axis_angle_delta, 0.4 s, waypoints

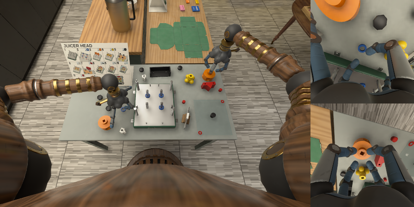R 758 -410 104, 0 0 -100, -85 52 0, 49, tips 0 -36 178, 32 0 177, 0 32 178, -32 0 177. L 480 219 49, 0 0 -100, 31 95 1, 34, tips 0 27 163, 146 0 158, 0 -27 163, -146 0 158. Base. Head 0 64. Camera 99 0 885, 44 0 -90, 0 -100 0

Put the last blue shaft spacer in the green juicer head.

right position: 0.0 0.0 0.0; gripper: 4.9; thumb: 0.0 0.0 0.1; index: -0.1 0.0 0.1; middle: 0.0 0.0 0.0; ring: 0.0 0.0 0.0
left position: 0.0 0.2 -3.1; rotation: -0.48 0.25 -0.84 0.6; gripper: 3.4; thumb: 0.0 0.0 -0.1; index: 0.0 0.0 -0.1; middle: 0.0 0.0 -0.1; ring: 0.0 0.0 0.0
base: 0.0 0.0 0.0
